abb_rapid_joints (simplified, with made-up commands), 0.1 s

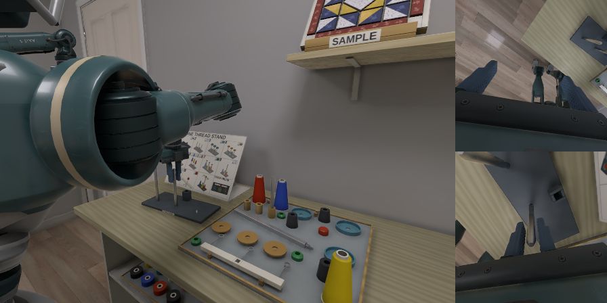R joints 97 17 -110 77 -78 74 3, 525 -67 933, 0 1 -100, 81 -59 0, 22. L joints 136 41 -118 72 -60 104 -154, 494 308 1231, 0 0 -100, 0 -100 0, 110. Torso joints 411. Base. Camera -224 -430 1217, 96 20 -22, 20 -98 -1
T_ROB_R: MoveAbsJ [97.4,16.7,-110.3,76.6,-78.4,73.9,2.9], v10, fine, tool0;
T_ROB_R: g_MoveTo 21.6;
T_ROB_L: MoveAbsJ [135.8,41.1,-118.5,72.1,-59.7,104.2,-153.8], v10, fine, tool0;
T_ROB_L: g_MoveTo 110.0;
Set_torso [411.5];
Set_base [0.0,0.0,0.0];

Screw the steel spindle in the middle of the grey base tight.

T_ROB_R: MoveAbsJ [96.3,16.9,-109.0,76.4,-79.6,74.7,-24.6], v60, fine, tool0;
T_ROB_L: MoveAbsJ [135.7,41.3,-118.5,72.4,-59.8,103.9,-153.7], v20, fine, tool0;
Set_torso [413.3];
